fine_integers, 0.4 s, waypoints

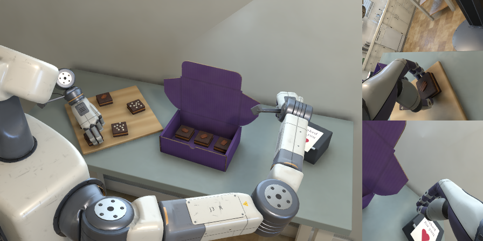R 785 -216 985, 30 17 -94, 80 49 34, 0, tips 15 42 124, 21 53 126, 4 52 125, -13 51 121, -28 53 109. L 432 300 852, 24 -8 -97, 33 94 0, 51, tips 15 -12 124, 24 -78 125, 6 -78 125, -10 -40 66, -22 -39 59. Camera -180 -611 1835, 58 48 -66, 64 -77 -1
78476,-21590,98495,14380,25532,4468,0,1471,4248,12427,2099,5271,12595,443,5199,12486,-1273,5062,12129,-2759,5276,10940,43216,30030,85185,4795,28459,-595,5117,1465,-1212,12431,2413,-7823,12542,634,-7836,12544,-960,-4010,6556,-2169,-3924,5939

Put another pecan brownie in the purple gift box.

78482,-21587,98501,14379,25531,4467,0,1507,4619,12315,2070,5002,12412,444,5148,12467,-1273,5056,12130,-2753,5272,10941,43797,28915,87987,4794,28459,-593,3551,1560,-1656,12430,2291,-7787,12543,635,-7796,12548,-959,-4109,6308,-2069,-3924,5739
